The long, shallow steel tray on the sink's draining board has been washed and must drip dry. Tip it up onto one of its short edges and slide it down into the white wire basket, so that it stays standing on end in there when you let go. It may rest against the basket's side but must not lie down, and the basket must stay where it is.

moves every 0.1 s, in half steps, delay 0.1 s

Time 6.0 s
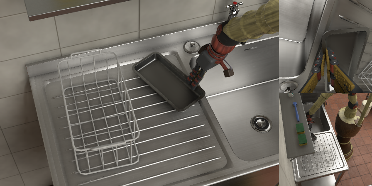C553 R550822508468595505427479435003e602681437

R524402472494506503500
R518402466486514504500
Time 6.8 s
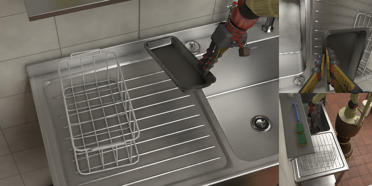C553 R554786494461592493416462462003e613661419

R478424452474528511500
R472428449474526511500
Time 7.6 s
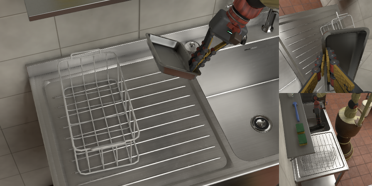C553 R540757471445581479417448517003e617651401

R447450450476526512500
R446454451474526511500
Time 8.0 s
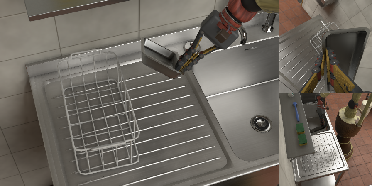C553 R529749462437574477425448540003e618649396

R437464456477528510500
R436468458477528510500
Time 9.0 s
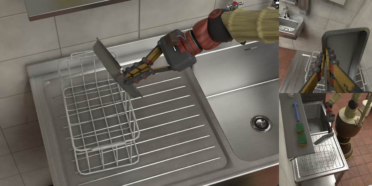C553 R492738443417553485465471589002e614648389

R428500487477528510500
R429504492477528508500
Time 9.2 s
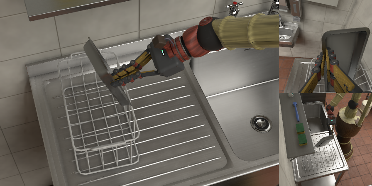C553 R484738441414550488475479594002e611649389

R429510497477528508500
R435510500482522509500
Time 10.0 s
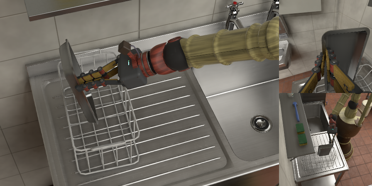C553 R463743441410543498497497600002e599655393

hold
hold
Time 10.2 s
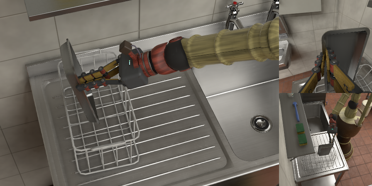C553 R463742441410543498497497600002e598655393

R501494498
hold
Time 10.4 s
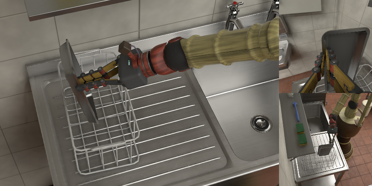C553 R463743441410543498497497600002e598655393

hold
hold
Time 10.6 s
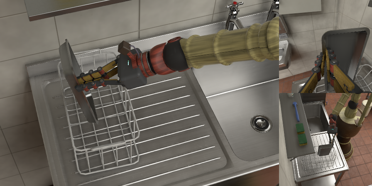C553 R462742441410543498497497600002e598655393

hold
R503522499504500502500
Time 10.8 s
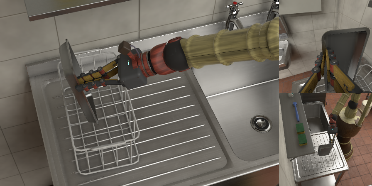C553 R462742440410543498497497600002e598655393

R500554500
R498586499
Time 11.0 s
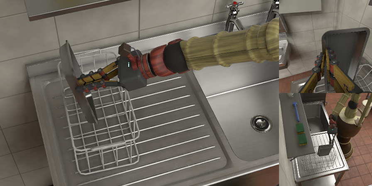C553 R462746441410543499497496600002e598655394

R496600500
R492610498
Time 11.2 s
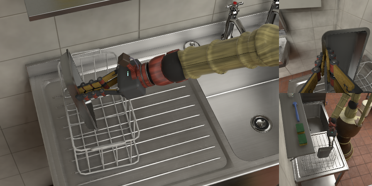C553 R461756441409542499496496600002e594659396

R488606496502500501500
R489588494
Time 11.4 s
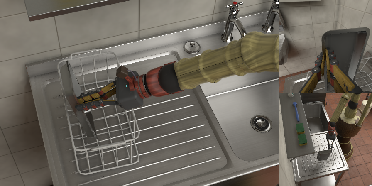C553 R459771441409542498496496600002e585668401

R491568495
R496546495
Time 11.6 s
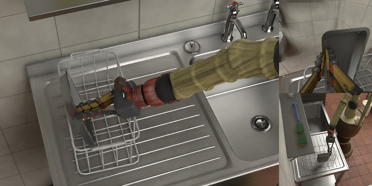C553 R458778441409542498496495600002e583671402

R499534497
R501522498
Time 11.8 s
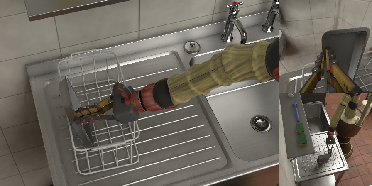C553 R457783440409542499496495600002e580674404

R501510498
R504502497
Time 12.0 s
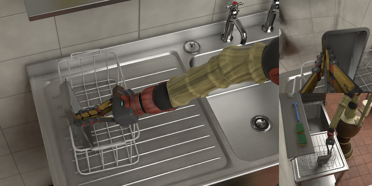C553 R457785440409542499496495600002e578676405

hold
hold
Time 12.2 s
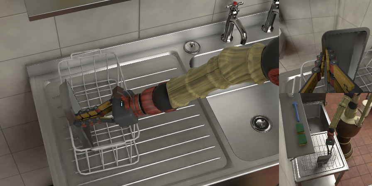C553 R457786440409542499496495600002e578677405

R503498499
R503500499498500499531
hold
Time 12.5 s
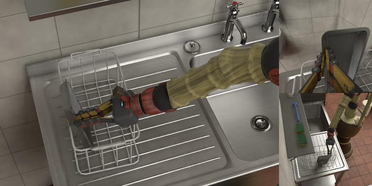C553 R457786440409542499496495600002e578677405

hold
hold
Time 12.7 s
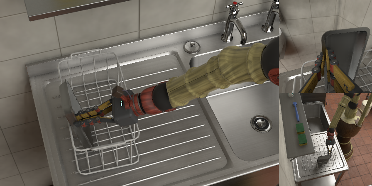C553 R457786440409542498496495600003e578677405

hold
hold
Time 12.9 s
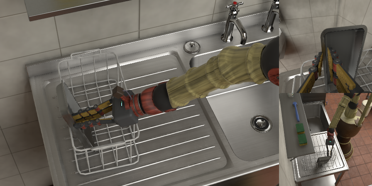C553 R457786440409542498496496600017e578677405

R504494497
hold
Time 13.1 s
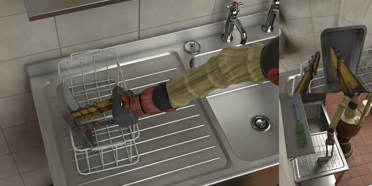C553 R457786440409542498496496600037e578677405

R505494498
R521486500
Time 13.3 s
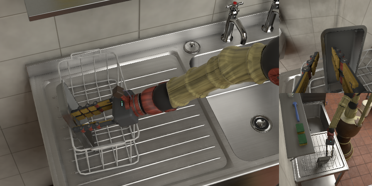C553 R457786440409542498496496600037e578677405

R541474499
R568454500
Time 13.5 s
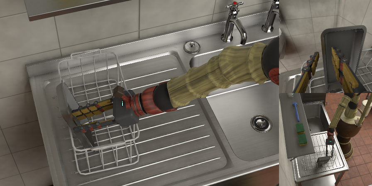C553 R458785440409542498496496600037e579676405

R586438500
R588424501
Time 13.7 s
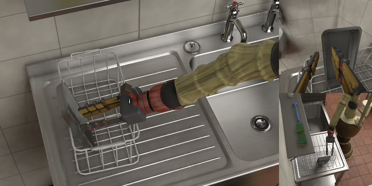C553 R465782440409542499496496600037e585672403

R580422499
R561432500
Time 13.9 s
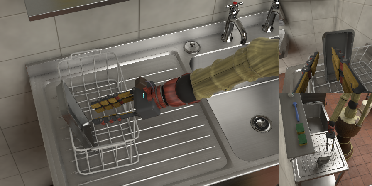C553 R475774441409542499497496600037e593666400

R540450501
R520472501
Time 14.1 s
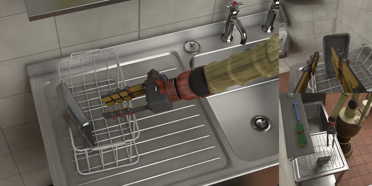C553 R482767440409542499497495600037e600661396

R507488499
hold
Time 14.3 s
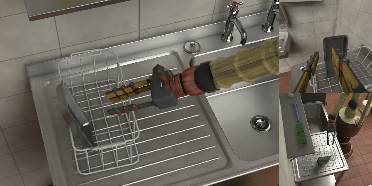C553 R484764441409542499497496600037e603659395

hold
hold
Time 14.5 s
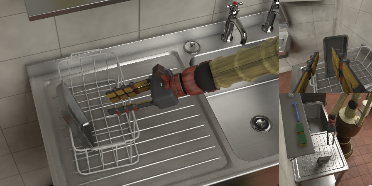C553 R484764441409542499496496600037e603659395

hold
R505494498
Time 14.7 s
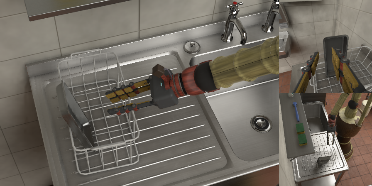C553 R484764441409542498496496600037e603659395

R505492498
R505494498
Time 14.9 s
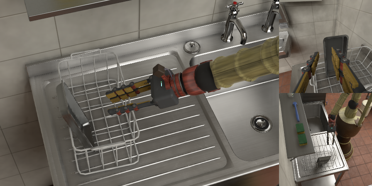C553 R484763441409542498496496600037e603659395

hold
hold
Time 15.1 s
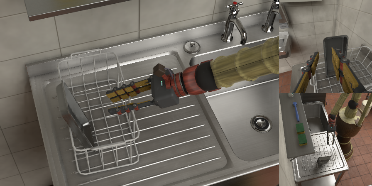C553 R484763441409542498496496600037e603659395

hold
hold
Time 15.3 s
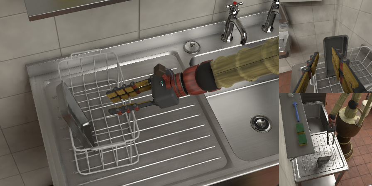C553 R484763441409542498496496600037e603659395

hold
hold
